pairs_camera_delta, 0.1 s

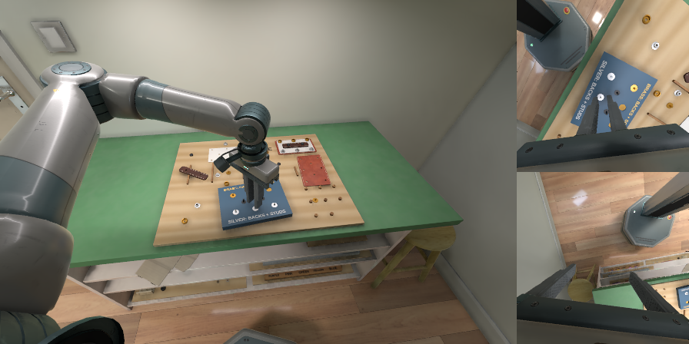R 543 91 228, 0 72 70, -98 -15 15, 128. L -12 85 604, 1 71 70, -74 -47 48, 20. Base. Head 12 44. Camera 544, 0 -71 -70

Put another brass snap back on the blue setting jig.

R: position x=+0 y=+0 z=+0 rotation rx=+0.0 ry=+0.1 rz=-0.1 | L: position x=-22 y=-30 z=+21 rotation rx=+0.0 ry=+0.9 rz=+1.0 | base forward=+0 left=+0 turn_left=+0.0
